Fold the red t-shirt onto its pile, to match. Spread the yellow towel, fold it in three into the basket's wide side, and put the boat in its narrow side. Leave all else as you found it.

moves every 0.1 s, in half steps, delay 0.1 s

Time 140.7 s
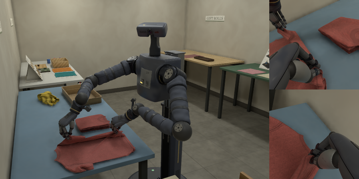C517 R405664542498600499425498434000t511541625i521551626m503552626r487547622l473549609e424612640 L468670581482590540598513515000t514461624i522449626m505449625r488453622l472451609e556634505

R513554472 L509526486507500502500
R513552472 L508524485504500502500
R509532481 L505514490
L503504497501500501500
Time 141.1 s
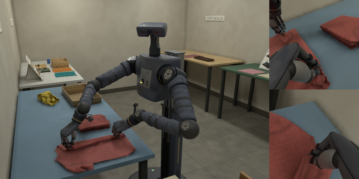C517 R408675536499600499425498434000t511541625i521551626m503552626r487547622l473549609e428616633 L470675578481588544598514515000t514461624i522449626m505449625r488453622l472451609e562632505

hold
hold
hold
hold
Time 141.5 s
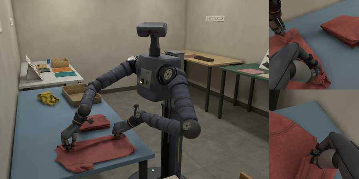C517 R408675536498600498425498434000t511541625i521551626m503552626r487547622l473549609e428616633 L470676578480588544598514515000t514461624i522449626m505449625r488453622l472451609e562632505

L497482511
L493464525
L493456531
L493460531
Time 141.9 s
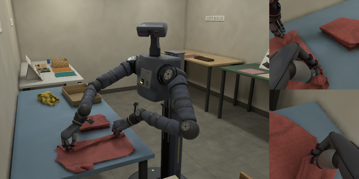C517 R408676536498600499425498434000t511541625i521551626m503552626r487547622l473549609e428616633 L469671582480588544598514515000t514461624i522449626m505449625r488453622l472451609e558634506

L490482533
L487504536
L487514539e468530524
L487516539
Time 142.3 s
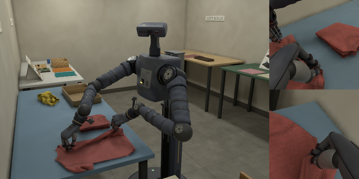C517 R408676536498600499425498434000t511541625i521551626m503552626r487547622l473549609e428616633 L467668589480588544598514515000t514461624i522449626m505449626r488453622l472451609e551640510

L487516539
L490514533
L500508508506500500500
L511502482511500503500
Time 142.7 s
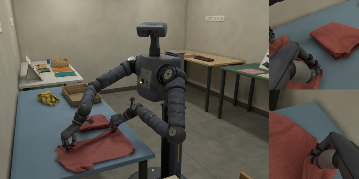C517 R408676536498600499425498434000t511541625i521551626m503552626r487547622l473549609e428616634 L464671596480587544598514515000t514461624i522449626m505448626r488453622l472451609e548645515

L516500470513500505500
L517500468513500505500
L516500470513500505500
L516500470511500506500
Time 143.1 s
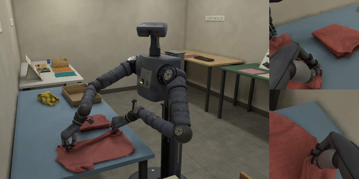C517 R408675536498600499425498434000t511541625i521551626m503552626r487547622l473549609e428616633 L467671590477582552597516517000t514461624i522449626m505448626r488453622l472451609e558639509

L516502467511500506500
L516504464510500505500
L516506461508500503500
L516508464508500503500
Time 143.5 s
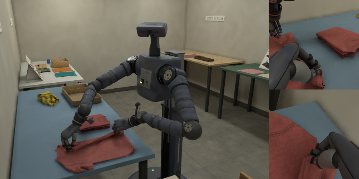C517 R408675536498600499425498434000t511541625i521551626m503552626r487547622l473549609e428616633 L470671583474577558597519518000t514461624i522449626m505449626r488453622l472451609e568632506

L511508471
L510506478
L509506481
L509506483
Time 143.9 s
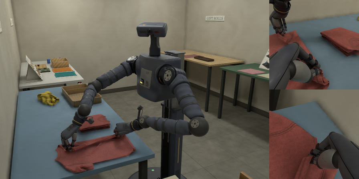C517 R408675536498600499425498434000t511541625i521551626m503552626r487547622l473549609e428616633 L473673577473575560596519519000t514461624i522449626m505449626r488453622l472451609e572627504

L505502490
hold
hold
hold
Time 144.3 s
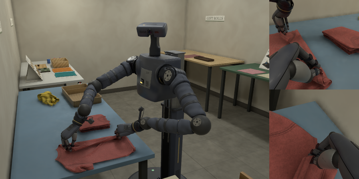C517 R408676536498600499425498434000t511541625i521551626m503552626r487547622l473549609e428616633 L473673575473575560596519519000t514461624i522449626m505449626r488453622l472451609e573626504

hold
R500506500 Lt506465482i497520490m500510495r500498500l500498500
R501512499i497476488r500501500 L500498500t504476490i498512494m499505496r500496500l500496500
Rt507529486i498487494m501495495r499507501l498506501 L502482496493500498500t501500498i499492500m499491499r499483502l499487500
R501498499t505515494i499494497m501497497r500505500l499505500 L503462492486500494500t501502500i499493500m499496499r500492500l499492500e484468479
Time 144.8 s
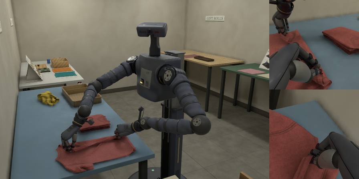C517 R408677535498600499425498434000t511541625i521551626m503552626r487548622l472550610e429617633 L474672574474577559596519519000t514460624i522447626m504446625r487447622l472447609e573625503

R499468499t504493499i500509499m501509499r500511500l499511500 L505454490482500492500t501513501i499486499m500488500r500486500l499487500e478464476
R500440497t505498499i501502499m501501499r501504499l500504500 L505454490482500492500t501510502i499493499m500495501r501498498l501495500
R501428499t505488499i500511499m501509499r500508499l500508500 L505456493482500492500t500513500i500490499m500489500r500492499l501490500
R503430497t502482500i500517500m501515500r500511500l500511500 L505458493482502492500t500515500i500486500m500485500r500487500l501486500
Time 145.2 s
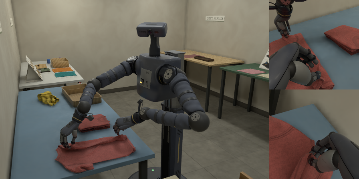C517 R408667535498600498425498434005t515537624i521557625m504557625r488557621l471559610e427612633 L475662572478585548597516517020t515471624i521435625m504436625r488437621l472435610e569619499

R500458497t500476500i500523500m500518500r500523500l500519500 L504474496t500515500i500485501m500485500r500488500l499484500
R500488500t499483501m500516501l500516500 L501492499r500488500l501487499
Rm500510500r500511500l501513499 Li500496500r500493500
Ri500502500r500504500l501507499
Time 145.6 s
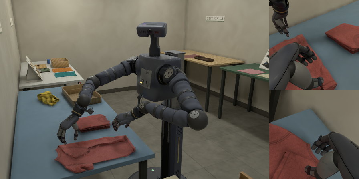C517 R408661535498600499425498434048t515515624i521579625m504577625r488578622l472578610e426609633 L475659571480588544598514515049t515485624i521421626m504421625r487422622l472419609e567617497

Lm500499500r500498500
hold
hold
R503474519500496500500 L486486472490504498500
R504446537501494499500e477484540 L474474445480510496500
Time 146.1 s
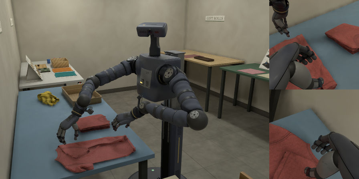C517 R408661535498600499425498434050t515514625i521579625m504579625r488579622l472582609e425608635 L475659571481588544598514514050t515486624i521421625m504421625r487420622l473418609e566615497

R503436545501492499500 L469468436478512493500
R506440546501492499500 L468466438479512495500
R508438544503492497500 L468466435478512496500
R512440543503492497500 L472466434478512496500
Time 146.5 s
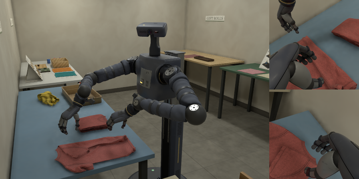C517 R409647545499600499429499429050t515514625i521579625m504579625r488579622l472582609e419603645 L468652556487595530599512503050t515486624i521421625m504421625r487420622l473418609e563606493

R533446548501492499500 L482460430482510495500
R557456554501492499500 L491454425486508496500
R570458556500494500500 L497448422487508495500
R572460556500496500500 L497448422487508495500
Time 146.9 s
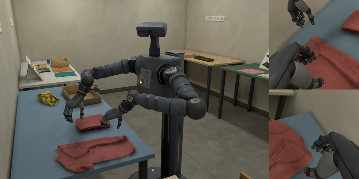C517 R418636556500600500434500425050t515514625i521579625m504579625r488579622l472582609e416598654 L465643539492598518599509495050t515486624i521421625m504421625r487420622l473418609e565598492

R571460554501496499500 L497450422487508495500
R568460554501494499500 L495450420487508495500
R570460556501494499500e495490521 L495450420487508495500
R570458556501494499500 L497450422487508495500
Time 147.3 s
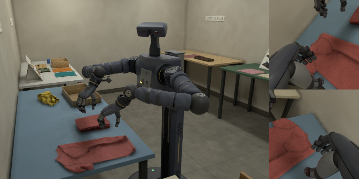C517 R434627568499600500436499423050t515514625i521579625m504579625r488579622l472582609e415595660 L464632521497600509599504488050t515486624i521421625m504421625r487420622l473418609e566594491

R570460556501496499500 L497450422487508495500
R565462551501496499500 L496454428489506497500
R541476530 L498472456493504498500
R514492509 L499492484
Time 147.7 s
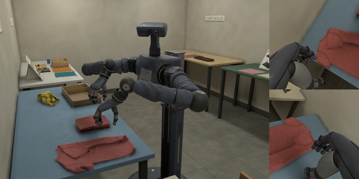C517 R448619580499600500439499421050t515514625i521579625m504579625r488579622l472582609e414591661 L463621505500600501599500483050t515486624i521421625m504421625r487420622l473418609e564591491

hold
hold
R519520483500488500500 L485516498500494500500l500501500
R539538462499476499500m500499500l500499500 L468532494499490501500m500501500e476504497
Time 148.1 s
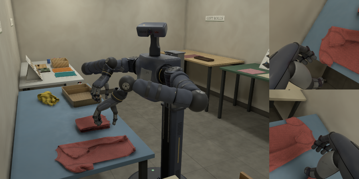C517 R449619580500600500440500420050t515514625i521579625m504579625r488579622l472582609e414592660 L463621504500600500598500483050t515486624i521421625m504421625r487420622l473418609e563592491

R543546455499474499500 L462538491499488501500
R540546455499474501500 L464538490500488500500
R543546458499474501500 L464538493500488500500
R544544460499474499500t500501499r500499500 L464536493499488501500t500498500i500501500r500501500
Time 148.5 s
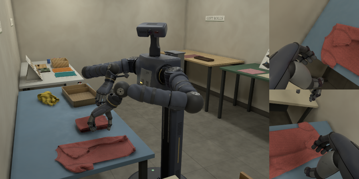C517 R458629570499600500457500410050t515514625i521579625m504579625r488579622l472581609e416598651 L455630502500600500600500491050t515486624i521421625m504421625r487420622l473419609e556594490

R543544458499474499500t500501500i500499500 L465536491499488501500t500499500
R542544457497474500500 L464536493499490501500
R543546458497474500500 L464536493499490501500
R543546458499474499500t500501500l500499500 L465536491499488501500t500499500r500501500l500501500
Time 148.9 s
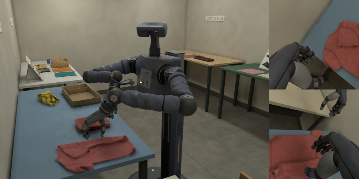C517 R468639561500600499476499403048t515515625i521578625m504579625r488579622l472581609e420603644 L447638501500600500600500500048t515485624i521422625m504421625r487421622l473419609e549598491

R543544458500474500500m500499500 L464536493500488503500m500501500
R543544458499474501500m500500501 L464538493501488501500
R543544458497474500500i500499500m500499500 L464536490500488500500
R543544458499474499500t500501500r500499500e526530469 L464536490499488501500t500499500
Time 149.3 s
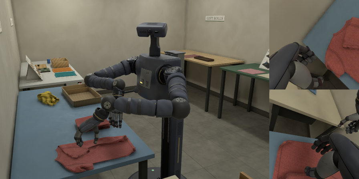C517 R477649551500600499496499400047t515516624i521578625m504578625r488579622l472580609e424608635 L439646499499600500600501509047t515484624i521422625m504422625r487422622l473419609e542602492

R542544460499474499500 L464536493499488501500i500501500
R539542462497476500500 L468534494499490501500
R524526476497486500500 L480520496
hold
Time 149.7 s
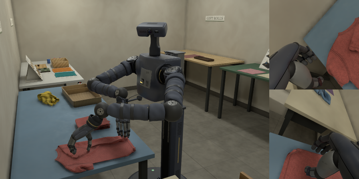C517 R486658542501600498515498401046t515517624i521578625m504578625r488578622l472580609e430613629 L431654497499600499599502517046t515483624i521423625m504422625r487422622l473419609e536605494

R501498501
R500498503500500500500 L501498501
L500500500
hold
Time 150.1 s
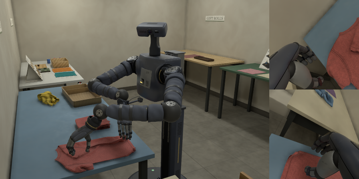C517 R486659542501600498515498401046t515517625i521578625m504578625r488578622l472580609e430613629 L431654497498600499599502517046t515483624i521423625m504422625r487422622l473419609e536605494

R503502497500498500500t500503500i500496500m500496500r500497500l500496500 L499506501500498500500
R515518489500492500500t500509499m500498500 L493528504500490500500
R525536480500486500500t500503500i500497500m500498500r500497500 L485556508500484500500
R531546475500482500500t500504500i500496500m500496500r500495500l500496500 L481570509501480501500
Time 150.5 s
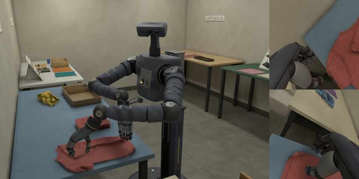C517 R489661541501600498519498402038t515521624i521574625m504575625r488575622l472577609e432614627 L430658497498600499598502522046t515483624i521423625m504422625r487422622l473419609e534608495

R528546474500482500500t500509498i500494499 L481570506501482501500e475528514
R516542485500488500500t500502500i500497500m500498500 L490556504500490500500
R507538496t500508498i500496499m500498499 L497540503500496500500
R501536501t501518495i499490498m500495498e514538509 L501536501
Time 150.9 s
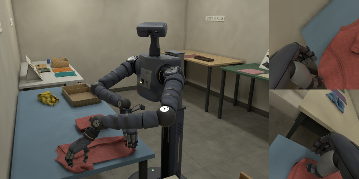C517 R493671536501600499530498405029t515527624i521570625m504572625r488571622l472574609e436618623 L427672498498600500595502532046t515483624i521423625m504422625r487422622l473419609e530613498

R500534500t500503500i500499500m500499500e518548514 L501536501
R499528501t500492502i500504501e512534511 L500526500
R500518500 L500518500
R500512500 L500514500
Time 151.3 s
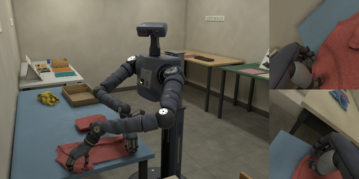C517 R493678536501600499530498405025t515529623i521569625m504570625r488571622l472573609e438625625 L427678499498600500595502532046t515483624i521423625m504422625r487422622l473419609e530616499

R500512500 L500512500
L500508500
hold
Lt501501500
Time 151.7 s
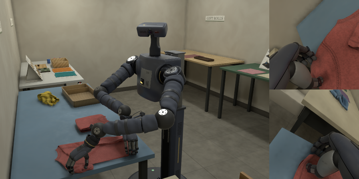C517 R493680536501600498530498405031t515524624i521571625m504570625r488571622l472573609e439625626 L427680499498600500595502532046t514483624i521423625m504422625r487422622l473419609e530616499

hold
R500500500t500504500i500497500m500497500r500496500l500495500 Lt501496500i500504500m500504500r500504500l500506500
Rt500505500i500496500m500496500r500495500 Li500505500m500505500r500505500
Ri500496500r500495500l500495500 Li500505500m500505500r500505500l500506500
Rt500504500i500496500m500496500r500495500l500495500 Lt501496500i500505500m500505500r500505500l500506500
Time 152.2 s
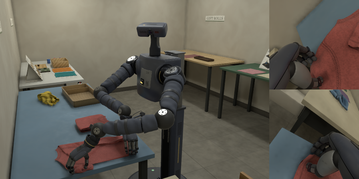C517 R493680536501600498530498405025t515528624i521568625m504567625r488567622l472569609e439625626 L427680499498600500595502532041t515482624i521427625m504426625r487425622l473425609e530616499

Rt500504500i500496500m500496500r500495500l500495500 Lt500496500i500505500m500505500r500505500l500506500
Ri500496500m500496500r500495500l501495500 Li500505500m500505500r500506500l500505500
Rt499504500i500496500m500496500r500495500l501495500 Lt500496500i500505500m500505500r500506500l500505500
Rt499504500i500496500m500496500r500495500l500495500 Lt501495500i500505500m500505500r500506500l500505500
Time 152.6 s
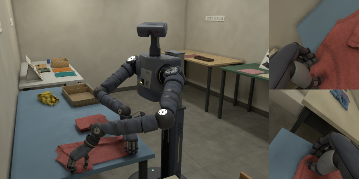C517 R493680536501600498530498405016t516532624i521563625m504563625r488561622l472563609e439625626 L427680499498600500595502532033t514480624i521432625m504432625r488432622l473431609e530616499

Rt500504500i500496500m500496500r500495500l500495500 Li500505500m500505500r500506500
Rt500504500i500496500m500496500r500494500l500495500 Lt501495500i500505500m500505500r500506500l500504500
Rt500504500i500495500m500496500r500494500l500495500 Lt501495500i500505500m500505500r500506500l500504500
Rt500505500i500495500m500496500r500494500l500495500 Lt500495500i500505500m500506500r500506500l500504500
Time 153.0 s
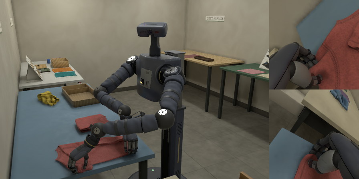C517 R493680536501600498530498405007t515536624i521558625m504558625r488555622l472557609e439625626 L427680499498600500595502532024t515477624i521438626m504438626r487439622l473436609e530616499

Rt500505500i500495500m500496500r500494500l500495500 Lt500494500i500506500m500506500r500506500l500504500
Rt500505500i500495500m500496500r500495500l500495500 Lt500494500i500506500m500506500r500506500l500504500
Rt500506500i500494500m500495500l500495500 Lt501494500i500506500m500506500r500506500l500504500
Rt500508499i500493499m500495500 Lt501493500i500506500m500506500r500506500l500504500
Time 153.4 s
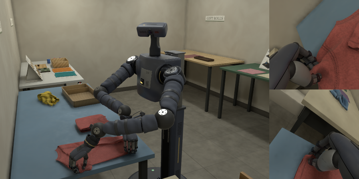C517 R493680536501600498530498405001t515538625i521555626m504554625r487548622l472551609e439625626 L427680499498600500595502532013t514473625i521445626m504445626r487446622l472441609e530616499

Ri500492498m500495500 Lt501493500i500506499m500506499r500506499l500504500
Rt500504498i499495498m500494499 Lt501492499i500507498m500507499l500504500
Rt502520493i498488496m500495497 Lt501495499i500503499m500502499l500506500
Rt504535485i497482492m501492495 Lt502481494i499510496m500505497l500505500
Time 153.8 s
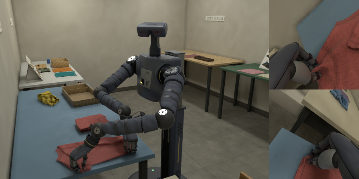C517 R493680536501600498530498405000t514537626i521552626m504550626r487547622l472549609e439625626 L427679499498600500595502532005t514470625i521450625m504450626r487453621l472446609e530616499

Rt506547476i497476488m501490493 Lt504467487i498517493m501509495
Rt506545476 Lt506459480i498522489m501512494
Ri495477489
Rm500487493 Lt506459479i497522488m500513493
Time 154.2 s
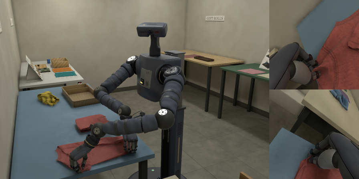C517 R493680536501600498530498405000t514542625i523551626m505553626r487547622l472549609e439625626 L427680499498600500595502532002t515467625i521451625m506450626r487453621l472451609e530616499

Ri496476488
hold
Rm504488494 Lt505460480i497523488
hold
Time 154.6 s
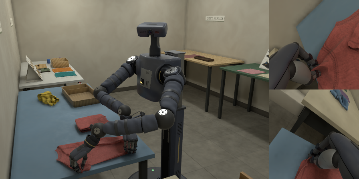C517 R493680536501600498530498405000t512542625i522551626m501552626r487547622l472549609e439625626 L427680499498600500595502532002t515467624i521450625m506450626r487453621l472451609e530616499

hold
R499502499
hold
hold
R497494503494500500500 L500488503
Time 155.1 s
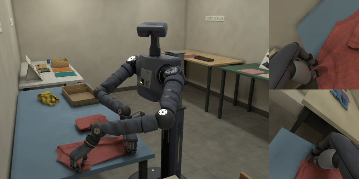C517 R493680536501600498530498405000t513543625i522551626m504553626r487547622l472549609e439625625 L427680499498600500595502532002t515466624i522450626m506450626r487453621l472451609e530616499

R497486506489500497500 L498470504
R498480507487500495500 L497460506
R500478508486500496500 L498456510499500499500
R496480514483500496500 L493454522494502497500
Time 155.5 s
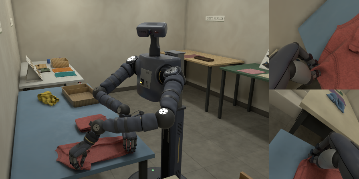C517 R493676537503600491530490405000t513543625i522551626m504553626r487547622l472549609e436627630 L426673500498600500595502532002t515466624i522450626m506450626r487453621l472451609e530614498

R494482517482500495500 L486454535490506492500
R492484521480500493500 L482456543489508491500
R492484524480500493500 L482456546489508491500e464474505
R490488525480500493500 L482468552488506492500
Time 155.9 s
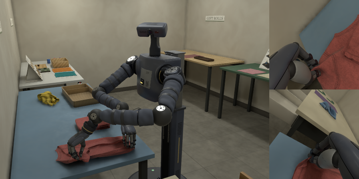C517 R492673540507597477529476407000t513543625i522551626m504553626r487547622l472549609e433631641 L424664507503600493596499528002t515466624i522450626m506450626r487453621l472451609e523609499

R490494528482500495500 L479480554489506494500
R489496529483500494500 L479488560489508494500
R487496528483500494500 L477488558489506494500
R489502529485500495500 L479502557492506494500
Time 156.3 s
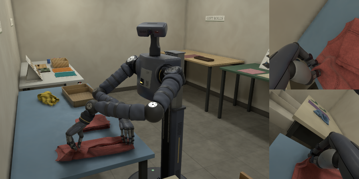C517 R490671546511593464527462412000t513543625i522551626m504553626r487547622l472549609e432635653 L420659519507598484597497523002t515466624i522450626m506450626r487453621l472451609e514608503

R490508528486500496500 L480518556493506495500
R489510526487500495500 L482526554493506495500
R490512525489500497500 L482528552494506497500e463508528
R493514522492500497500 L485538546
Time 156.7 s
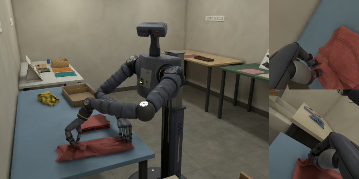C517 R487672552514588454526452416000t513543625i522551626m504553626r487547622l472549609e434639664 L415663531510597478598494519002t515466624i522450626m506450626r487453621l472451609e505610509

R495514518494500497500 L488546538500502500500
R495514515496500498500 L490552533
R495516513497500500500 L490546528
R497510508 L495528518
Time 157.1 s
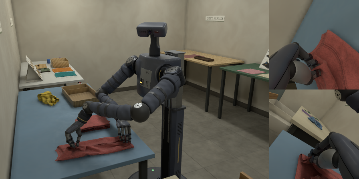C517 R486675555515586451525448418000t513543625i522551626m504553626r487547622l472549609e435641670 L413673539510597477598494518002t516466624i522450626m506450626r487453621l472451609e501616515

L498508507
R500500500
hold
R500500500
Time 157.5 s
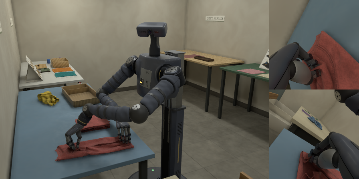C517 R486676556515586450525448418000t513543625i522551626m504553626r487547622l472549609e435641671 L412675541510597477598494518002t516466624i522450626m506450626r487453621l472451609e501616516

hold
L500500500
hold
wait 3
L506484483
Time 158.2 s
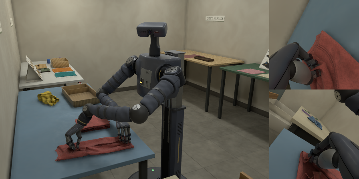C517 R486676556515586450525448418000t513543625i522551626m504553626r487547622l472549609e435641671 L412675541510597477598494518002t516466624i522450626m506450626r487453621l472451609e501616516

L511470468
L516464461
L516466461
L518474451e525476472
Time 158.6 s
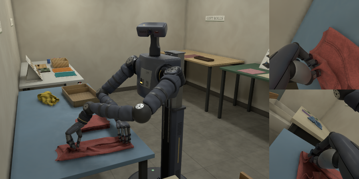C517 R486676556515586450525448418000t513543625i522551626m504553626r487547622l472549609e435641671 L415668533510597477598494518002t516466624i522450626m506450626r487453621l472451609e506613510

L520486441
L523490436
L523492436
L521500446
